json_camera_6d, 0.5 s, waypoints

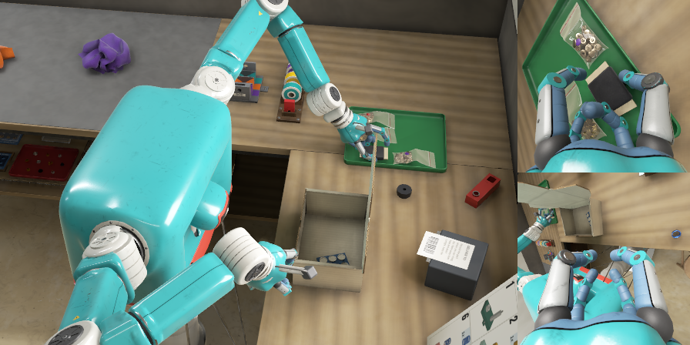R 33 182 1456, 29 23 93, -79 60 10, 30, tips 0 -22 123, 22 0 123, 0 21 123, -22 0 123. L 307 -62 2132, 66 58 48, -9 70 -71, 60, tips 0 37 123, 40 0 123, 0 -37 123, 17 0 79. Base. Camera 1454, -1 -72 -69
{"right": {"position": [0.033, 0.182, 1.456], "rotation": [0.534, 0.766, -0.358, -0.794, 0.599, 0.099], "gripper": 0.030, "thumb": [0.000, -0.022, 0.123], "index": [0.022, 0.000, 0.123], "middle": [0.000, 0.021, 0.123], "ring": [-0.022, 0.000, 0.123]}, "left": {"position": [0.307, -0.062, 2.132], "rotation": [0.749, -0.423, -0.511, -0.091, 0.697, -0.711], "gripper": 0.060, "thumb": [0.000, 0.037, 0.123], "index": [0.040, 0.000, 0.123], "middle": [0.000, -0.037, 0.123], "ring": [0.017, 0.000, 0.079]}, "base": [0.000, 0.000, 0.000]}

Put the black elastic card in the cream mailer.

{"right": {"position": [0.033, 0.182, 1.456], "rotation": [0.534, 0.766, -0.357, -0.795, 0.599, 0.099], "gripper": 0.029, "thumb": [0.000, -0.022, 0.123], "index": [0.022, 0.000, 0.123], "middle": [0.000, 0.021, 0.123], "ring": [-0.022, 0.000, 0.123]}, "left": {"position": [0.307, -0.062, 2.132], "rotation": [0.749, -0.423, -0.511, -0.092, 0.697, -0.711], "gripper": 0.029, "thumb": [0.000, 0.002, 0.118], "index": [0.040, 0.000, 0.123], "middle": [0.000, -0.014, 0.119], "ring": [0.017, 0.000, 0.079]}, "base": [0.000, 0.000, 0.000]}
